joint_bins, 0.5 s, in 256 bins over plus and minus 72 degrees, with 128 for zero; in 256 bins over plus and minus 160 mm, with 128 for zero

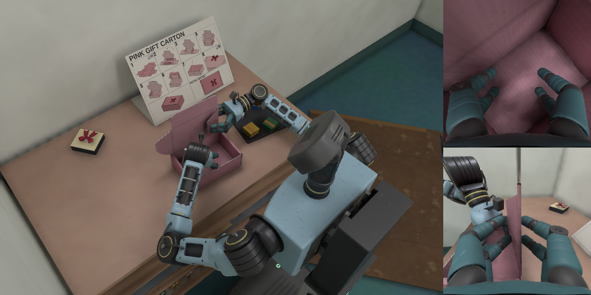R joints 31 26 -18 86 108 -71 23, 542 -71 940, 14 98 -13, 99 -14 0, 21, tips 19 -25 130, 19 13 129, -19 13 129, -19 -16 130. L joints 43 22 -50 106 44 -85 102, 501 7 827, 33 -35 -87, -73 -69 0, 64, tips 19 40 131, 19 -40 131, -19 -40 132, -19 40 132. Torso joints 602. Base. Camera -181 576 2072, 43 -43 -79, -69 -73 2

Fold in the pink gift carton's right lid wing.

128 128 128 129 128 128 128 0 128 136 126 128 119 125 128 118 124 128 138 124 128 128 128 128 128 128 128 145 128 128 128 128 128 128 128 127 127 128 128 128 128 128 128 128
